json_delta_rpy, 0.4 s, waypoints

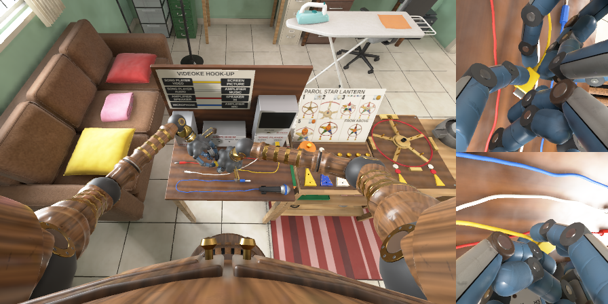R 558 37 57, 14 38 -91, 46 79 40, 0, tips 0 22 146, 9 1 178, 0 -24 103, -13 1 179. L 577 72 77, -30 -57 -77, -37 -68 64, 0, tips 0 -22 145, 17 0 179, 0 24 104, -17 0 179. Base. Head 0 60. Camera 104 0 1009, 49 0 -87, 0 -100 0

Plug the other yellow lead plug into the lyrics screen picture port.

{"right": {"position": {"x": 6.9, "y": -27.7, "z": 13.4}, "rotation": {"roll": -0.5, "pitch": -0.6, "yaw": -7.2}, "thumb": {"thumb_x": 0.0, "thumb_y": 6.0, "thumb_z": -8.4}, "index": {"index_x": -5.7, "index_y": 0.5, "index_z": -3.0}, "middle": {"middle_x": 0.0, "middle_y": -1.0, "middle_z": 7.6}, "ring": {"ring_x": 4.8, "ring_y": 0.6, "ring_z": -2.0}}, "left": {"position": {"x": 3.0, "y": 68.0, "z": 22.5}, "rotation": {"roll": 3.1, "pitch": -1.7, "yaw": 7.0}, "thumb": {"thumb_x": 0.0, "thumb_y": -6.0, "thumb_z": -6.4}, "index": {"index_x": -0.2, "index_y": -0.1, "index_z": -0.1}, "middle": {"middle_x": 0.0, "middle_y": 1.4, "middle_z": 7.8}, "ring": {"ring_x": -0.1, "ring_y": -0.3, "ring_z": -0.4}}, "base": {"forward": 0.1, "left": 0.0, "turn_left": 0.0}, "head": {"pan": 0.2, "tilt": 0.0}}
